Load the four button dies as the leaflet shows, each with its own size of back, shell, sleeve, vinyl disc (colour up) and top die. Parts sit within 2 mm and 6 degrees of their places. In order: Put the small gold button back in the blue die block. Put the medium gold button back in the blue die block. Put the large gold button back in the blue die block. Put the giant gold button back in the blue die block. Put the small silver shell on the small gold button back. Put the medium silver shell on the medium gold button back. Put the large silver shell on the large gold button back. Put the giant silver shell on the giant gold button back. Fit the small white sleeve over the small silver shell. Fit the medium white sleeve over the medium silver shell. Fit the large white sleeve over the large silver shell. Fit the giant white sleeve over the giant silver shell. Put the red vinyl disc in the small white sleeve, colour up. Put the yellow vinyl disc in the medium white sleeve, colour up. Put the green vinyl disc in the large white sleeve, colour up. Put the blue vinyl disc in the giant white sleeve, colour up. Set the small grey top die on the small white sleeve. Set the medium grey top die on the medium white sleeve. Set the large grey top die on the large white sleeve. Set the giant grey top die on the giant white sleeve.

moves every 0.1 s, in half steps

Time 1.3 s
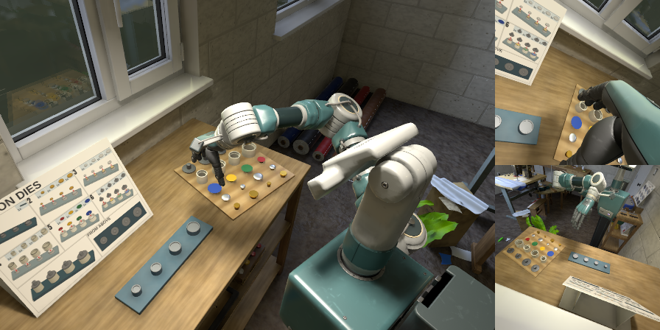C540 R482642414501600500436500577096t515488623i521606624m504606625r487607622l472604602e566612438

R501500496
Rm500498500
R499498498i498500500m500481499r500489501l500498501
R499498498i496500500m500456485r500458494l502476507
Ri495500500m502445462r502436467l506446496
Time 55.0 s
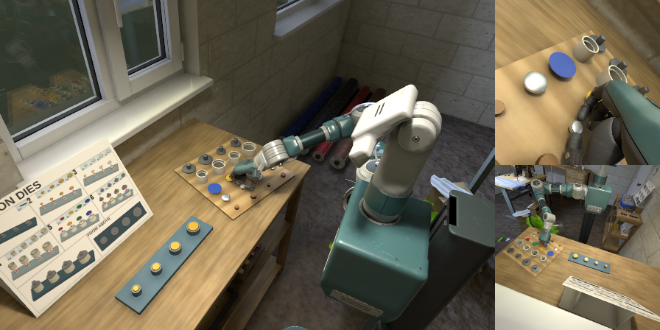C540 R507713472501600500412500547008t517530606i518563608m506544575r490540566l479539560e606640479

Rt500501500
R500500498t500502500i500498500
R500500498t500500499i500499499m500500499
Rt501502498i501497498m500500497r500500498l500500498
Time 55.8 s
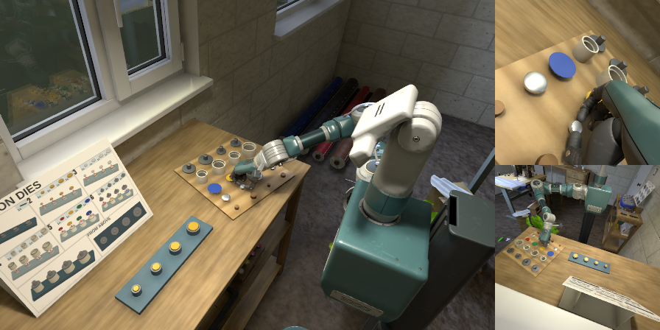C540 R507713472501600500412500547006t518531606i518561607m506544571r490540563l479539557e606640479

Rm500500497r500500497l500500498
Ri501493497m500500497r500500497l500500498
hold
Rm500500497r500501497l500501498
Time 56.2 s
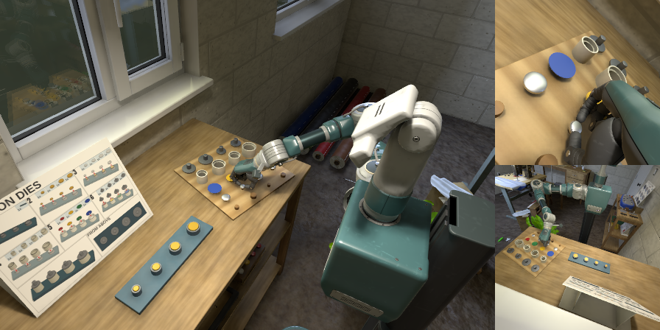C540 R507713472500600500412500547006t518531607i518561608m507544567r490540559l479540553e606640479

hold
Rm500500497l500501498
hold
Rm500501498r499501499l500501499
R501498496
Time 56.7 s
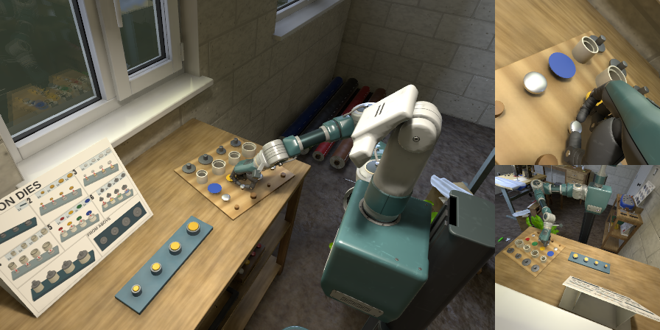C540 R507713472500600500412500547007t518531607i518561608m507544563r490541557l478541551e606640479

R496478491
R488456481r500502499e493488503
R468448453e471490508
R450456424500496500500e438494512
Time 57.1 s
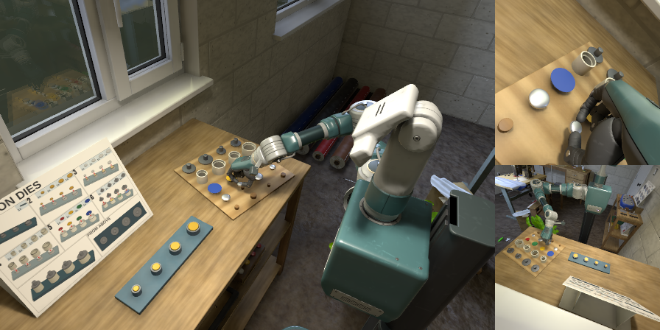C540 R503705466500600500412500547007t518531607i518561608m507545563r490543556l478542551e604638480

R438470405500492500500e415504511
R435480402502490500500e404510506
R435490400500488500500e399512501
R433496400500488502500e393512493
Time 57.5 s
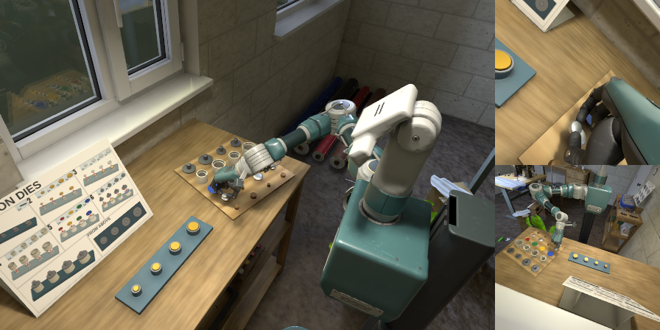C540 R490702447501600500408500540007t518531607i518561608m507545563r490543556l478542551e584640481

R433498400500488502500e392512487
R433498400500486502500
R435498400500486500500
R435498400500488500500
